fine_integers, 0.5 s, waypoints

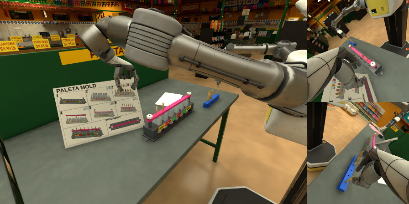R 489 -423 943, 0 1 -100, 0 100 1, 11, tips 15 32 134, 16 70 136, 7 47 80, -11 43 71. L 641 343 1087, 0 1 -100, 29 96 1, 41, tips 14 -22 134, 25 -79 136, 7 -80 135, -11 -43 71. Base. Camera 122 742 1328, 60 -67 -44, -75 -67 -1
48933,-42314,94256,-65,-31376,-92,1094,1545,3175,13425,1641,7041,13564,665,4736,8012,-1074,4324,7135,64103,34317,108670,-4637,-31046,-94,4137,1393,-2207,13369,2520,-7933,13557,699,-7994,13502,-1072,-4346,7108,0,0,0

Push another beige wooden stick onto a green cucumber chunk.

49125,-42519,91297,-65,-31388,35,0,1711,3979,13426,1744,5824,13578,657,4747,8034,-1073,4324,7145,64107,34307,108671,-4637,-31046,-70,4109,1382,-2252,13383,2521,-8016,13519,700,-7981,13498,-1074,-4345,7117,-1,2,1
